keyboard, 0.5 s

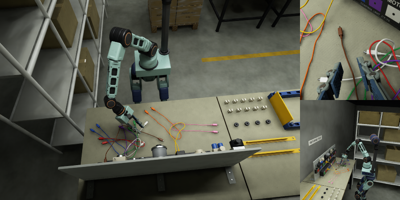R -101 1076 451, 54 80 -25, -42 0 -91, 33. Base. Camera 1164, -3 85 53, 100 3 0

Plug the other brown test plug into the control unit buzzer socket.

> d27 r36 s9 e1 l1
